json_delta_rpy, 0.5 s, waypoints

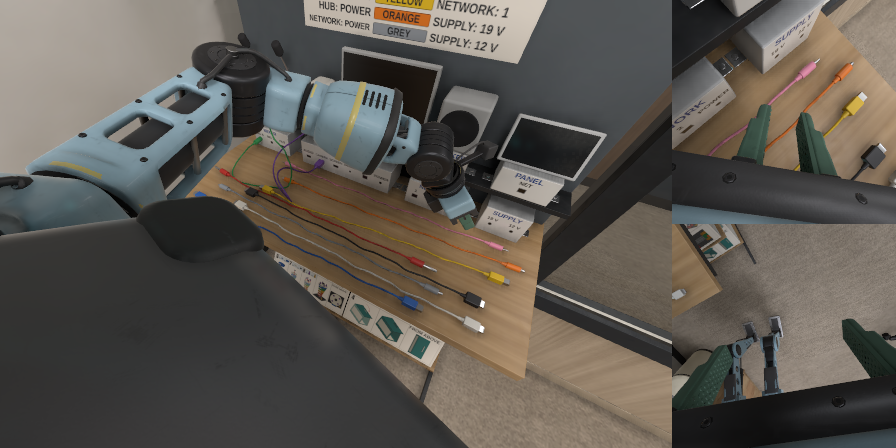R 433 -276 307, 0 0 -100, 0 -100 0, 110. L 633 124 83, 44 -38 -82, -64 -76 0, 27. Base. Head 44 50. Camera 175 54 511, 46 45 -77, 70 -71 0

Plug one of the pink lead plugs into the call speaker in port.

{"right": {"position": {"x": -0.1, "y": 0.1, "z": -0.3}}, "left": {"position": {"x": 49.3, "y": -75.0, "z": -31.9}, "rotation": {"roll": -0.2, "pitch": 0.2, "yaw": -8.8}}, "base": {"forward": 0.1, "left": 0.0, "turn_left": 0.0}, "head": {"pan": -0.1, "tilt": 0.0}}
